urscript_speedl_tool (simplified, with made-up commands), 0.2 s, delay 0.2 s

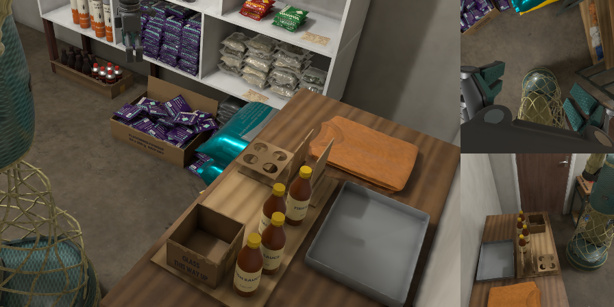R -255 758 1342, 0 100 0, 27 0 -96, 112. Camera 1051, 6 66 75, 100 -9 0

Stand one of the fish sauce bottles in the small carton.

speedl(in_tool([-0.001, 0.000, -0.087, 0.00, 0.00, 0.00]), a=5)
rq_move(0)
